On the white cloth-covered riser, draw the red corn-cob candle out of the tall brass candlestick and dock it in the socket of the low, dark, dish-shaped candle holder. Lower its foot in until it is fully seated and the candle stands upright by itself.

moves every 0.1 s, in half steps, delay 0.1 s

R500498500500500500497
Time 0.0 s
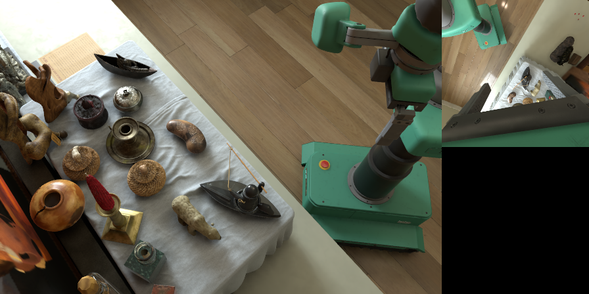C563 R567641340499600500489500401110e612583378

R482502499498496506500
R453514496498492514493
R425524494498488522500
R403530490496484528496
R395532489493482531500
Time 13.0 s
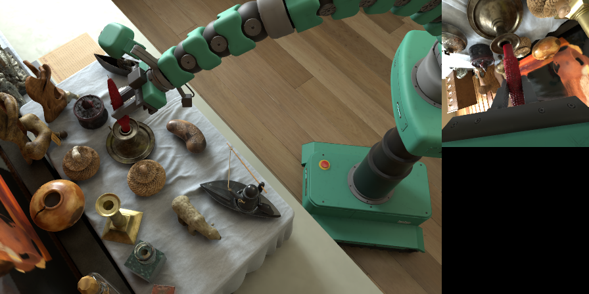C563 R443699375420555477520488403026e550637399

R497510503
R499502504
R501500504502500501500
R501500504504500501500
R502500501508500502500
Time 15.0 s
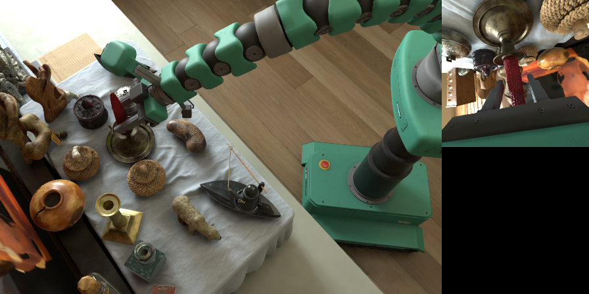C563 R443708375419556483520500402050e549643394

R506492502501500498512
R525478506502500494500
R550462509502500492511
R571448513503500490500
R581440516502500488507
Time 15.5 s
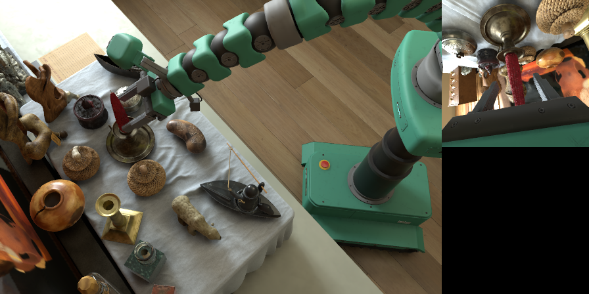C563 R452701377421560484520500402073e556633394

R573438514
R557448513502500494500
R531470507
hold
hold
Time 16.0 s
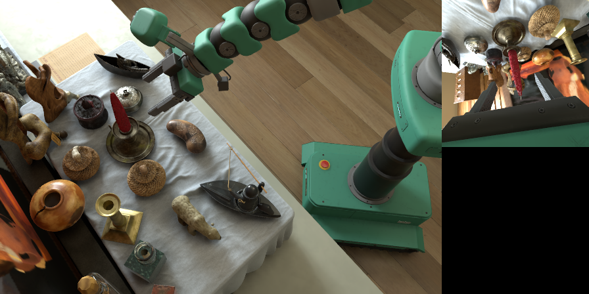C563 R464690379424563484520500402080e567621395

hold
R504498499
hold
hold
hold
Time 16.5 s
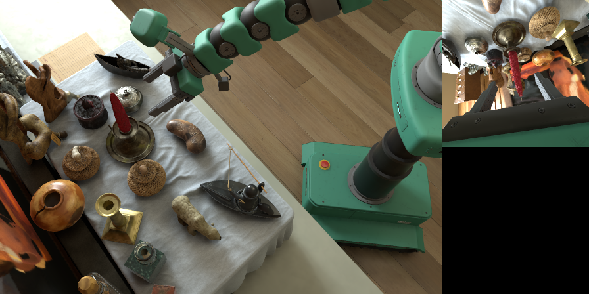C563 R464690379424563484520500402080e567621395

hold
hold
hold
hold
hold
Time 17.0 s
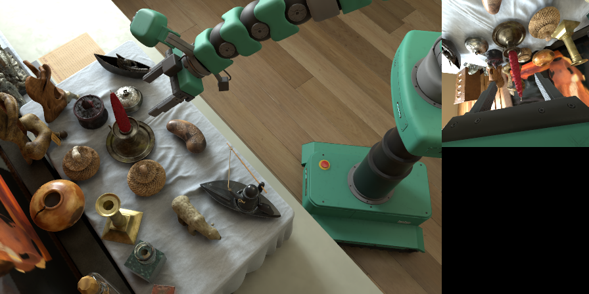C563 R464691379424563484520500402080e567621395

hold
hold
hold
hold
hold
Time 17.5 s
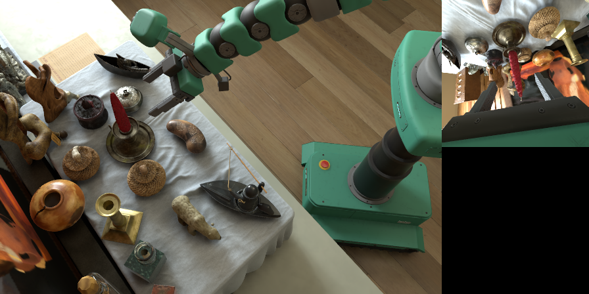C563 R464691379424563484520500402080e567621395

done
